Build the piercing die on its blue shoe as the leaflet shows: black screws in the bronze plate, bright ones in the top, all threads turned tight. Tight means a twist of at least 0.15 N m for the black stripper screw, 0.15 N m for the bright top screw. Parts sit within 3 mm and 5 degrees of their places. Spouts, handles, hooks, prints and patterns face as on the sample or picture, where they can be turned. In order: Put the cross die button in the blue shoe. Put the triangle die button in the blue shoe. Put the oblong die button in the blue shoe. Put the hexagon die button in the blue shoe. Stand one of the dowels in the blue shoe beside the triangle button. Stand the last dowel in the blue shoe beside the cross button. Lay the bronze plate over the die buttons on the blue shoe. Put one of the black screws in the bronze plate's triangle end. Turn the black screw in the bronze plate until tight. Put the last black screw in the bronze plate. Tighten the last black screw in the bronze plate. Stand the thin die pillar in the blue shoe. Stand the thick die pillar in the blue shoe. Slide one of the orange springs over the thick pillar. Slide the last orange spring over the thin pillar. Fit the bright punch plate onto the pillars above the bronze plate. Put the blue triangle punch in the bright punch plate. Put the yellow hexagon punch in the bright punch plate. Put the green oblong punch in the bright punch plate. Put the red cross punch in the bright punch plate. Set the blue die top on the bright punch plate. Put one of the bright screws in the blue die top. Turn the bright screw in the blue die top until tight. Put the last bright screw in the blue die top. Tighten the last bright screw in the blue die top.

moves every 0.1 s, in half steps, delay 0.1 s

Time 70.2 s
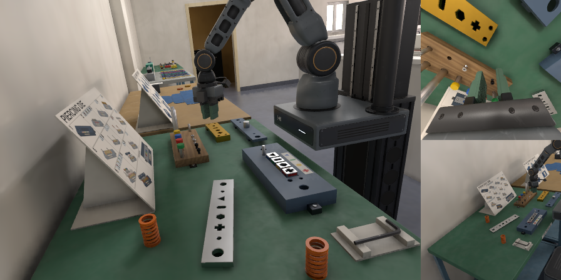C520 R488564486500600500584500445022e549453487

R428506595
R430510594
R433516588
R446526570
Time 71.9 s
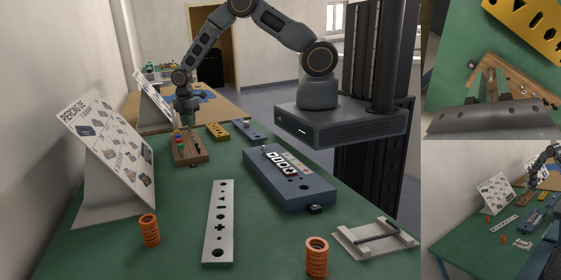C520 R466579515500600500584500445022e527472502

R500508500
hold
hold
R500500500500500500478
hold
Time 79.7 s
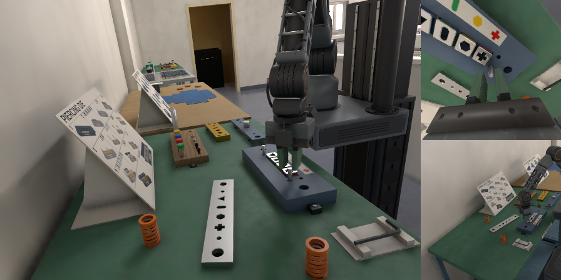C520 R537572393500600500584500445019e564461445

R500500500501500501481
hold
hold
hold
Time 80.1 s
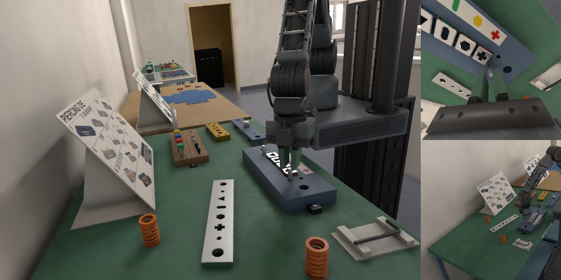C520 R537572393499600500584501445010e564461445

hold
hold
R500502500
R499506501
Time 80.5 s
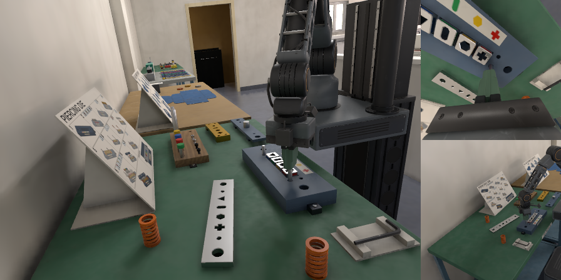C520 R537572393499600500584501445000e564461445

R499512501
R501516501
R503518503
R503526503
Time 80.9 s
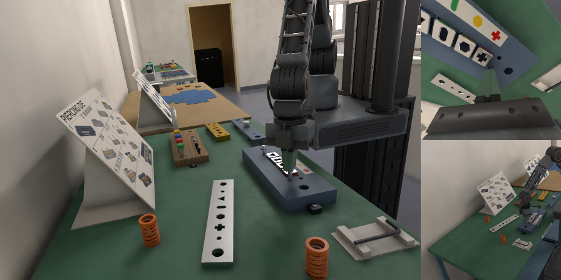C520 R537574393499600500584501445000e563462444

R503532503
R503540506
R501544504
R501542504
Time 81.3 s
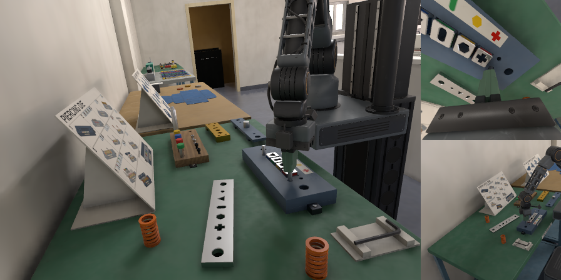C520 R537574393498600499584501445000e563462444

hold
hold
R501520501501500499500
R500502500500500500500
R499484501
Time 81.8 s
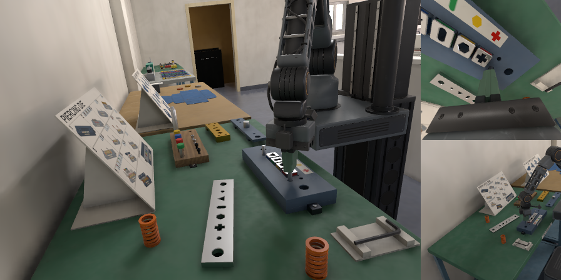C520 R537574393499600499584501445000e563462444

R496470510499500501540
R484464541500500500540
R475468575500498500540
R465478601500494500540
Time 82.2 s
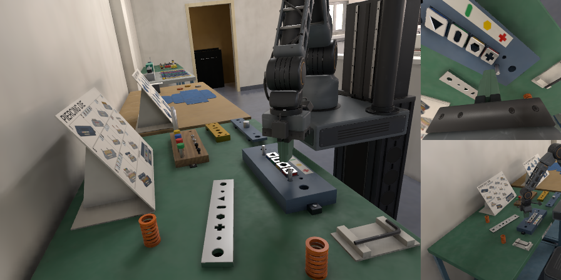C520 R534568401498600498584501446002e564457452

R461488614501488501540
R458496620503480500540
R458500623503474500540
R458502623500470500540
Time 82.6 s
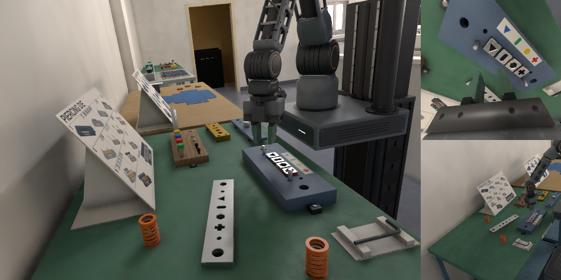C520 R526566423498600499590501455034e564452462

R458504623503466500534
R456506621503464500500
R456506621503464500500
R458506623501466501500
